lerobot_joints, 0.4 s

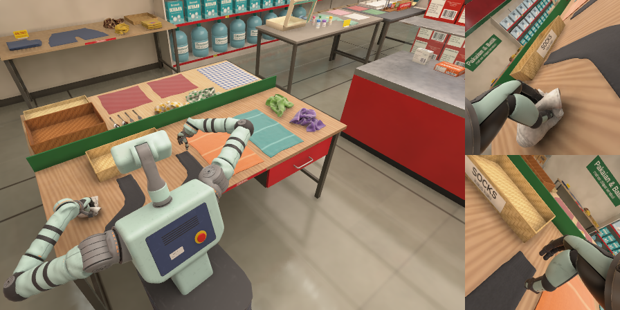R joints 98 94 -85 105 -119 55 -151, 602 -370 847, 0 0 -100, 100 0 0, 50, tips 13 8 105, 17 71 105, 4 71 106. L joints 44 64 -26 123 73 -69 41, 538 187 776, 13 -9 -99, -81 56 -15, 5, tips 14 -32 103, 18 -49 105, 4 -52 103. Torso joints 112. Base. Camera -524 226 1814, 59 -50 -64, -65 -76 0
{"right_j1.pos": 97.8, "right_j2.pos": 94.3, "right_j3.pos": -85.5, "right_j4.pos": 105.3, "right_j5.pos": -119.4, "right_j6.pos": 54.9, "right_j7.pos": -150.8, "right_grip.pos": 62, "right_thumb_x.pos": 12.7, "right_thumb_y.pos": 8.0, "right_thumb_z.pos": 104.6, "right_index_x.pos": 17.4, "right_index_y.pos": 71.0, "right_index_z.pos": 105.3, "right_middle_x.pos": 3.8, "right_middle_y.pos": 70.8, "right_middle_z.pos": 105.6, "left_j1.pos": 43.7, "left_j2.pos": 63.9, "left_j3.pos": -26.2, "left_j4.pos": 122.6, "left_j5.pos": 72.7, "left_j6.pos": -68.9, "left_j7.pos": 41.3, "left_grip.pos": 7, "left_thumb_x.pos": 14.3, "left_thumb_y.pos": -32.3, "left_thumb_z.pos": 102.8, "left_index_x.pos": 18.2, "left_index_y.pos": -49.0, "left_index_z.pos": 105.1, "left_middle_x.pos": 4.2, "left_middle_y.pos": -51.5, "left_middle_z.pos": 103.2, "t1.pos": 111.7, "forward.pos": 0.0, "left.pos": 0.0, "turn_left.pos": 0.0}

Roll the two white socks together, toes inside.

{"right_j1.pos": 97.8, "right_j2.pos": 94.4, "right_j3.pos": -85.5, "right_j4.pos": 105.3, "right_j5.pos": -119.4, "right_j6.pos": 54.9, "right_j7.pos": -150.8, "right_grip.pos": 63, "right_thumb_x.pos": 12.9, "right_thumb_y.pos": 8.2, "right_thumb_z.pos": 104.6, "right_index_x.pos": 17.3, "right_index_y.pos": 70.5, "right_index_z.pos": 105.4, "right_middle_x.pos": 3.9, "right_middle_y.pos": 70.5, "right_middle_z.pos": 105.7, "left_j1.pos": 57.2, "left_j2.pos": 64.0, "left_j3.pos": -33.5, "left_j4.pos": 117.9, "left_j5.pos": 85.3, "left_j6.pos": -84.5, "left_j7.pos": 50.5, "left_grip.pos": 0, "left_thumb_x.pos": 16.9, "left_thumb_y.pos": -57.7, "left_thumb_z.pos": 89.6, "left_index_x.pos": 16.2, "left_index_y.pos": -27.5, "left_index_z.pos": 95.0, "left_middle_x.pos": 4.0, "left_middle_y.pos": -45.1, "left_middle_z.pos": 100.8, "t1.pos": 111.7, "forward.pos": 0.2, "left.pos": 0.0, "turn_left.pos": 0.0}
